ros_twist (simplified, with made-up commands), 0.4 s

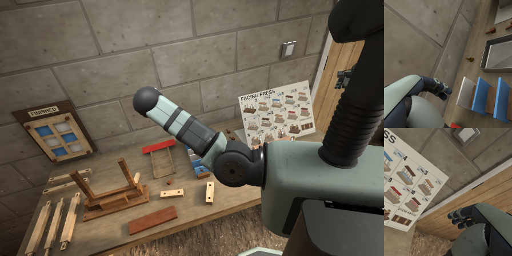R 578 -207 327, 1 0 -100, 100 0 1, 81, tips 13 -10 103, 18 89 104, 3 90 105, -11 90 102. L 466 517 141, 2 -1 -100, -100 7 -2, 64, tips 13 -1 105, 20 -78 106, 6 -78 105, -8 -34 55. Base. Camera -283 197 779, 75 25 -61, 23 -97 -12

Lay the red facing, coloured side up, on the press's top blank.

right_twist: {linear: {x: 0.000, y: 0.000, z: 0.000}, angular: {x: 0.00, y: 0.00, z: 0.00}}
right_gripper: {position: 0.081}
right_thumb: {thumb_x: 0.000, thumb_y: 0.000, thumb_z: 0.000}
right_index: {index_x: 0.000, index_y: 0.000, index_z: 0.000}
right_middle: {middle_x: 0.000, middle_y: 0.000, middle_z: 0.000}
right_ring: {ring_x: 0.000, ring_y: 0.000, ring_z: 0.000}
left_twist: {linear: {x: 0.007, y: 0.222, z: -0.055}, angular: {x: -0.02, y: 0.01, z: 0.97}}
left_gripper: {position: 0.064}
left_thumb: {thumb_x: 0.000, thumb_y: 0.000, thumb_z: 0.000}
left_index: {index_x: 0.000, index_y: 0.000, index_z: 0.000}
left_middle: {middle_x: 0.000, middle_y: 0.000, middle_z: 0.000}
left_ring: {ring_x: 0.000, ring_y: 0.000, ring_z: 0.000}
cmd_vel: {linear: {x: 0.000, y: 0.000}, angular: {z: 0.000}}
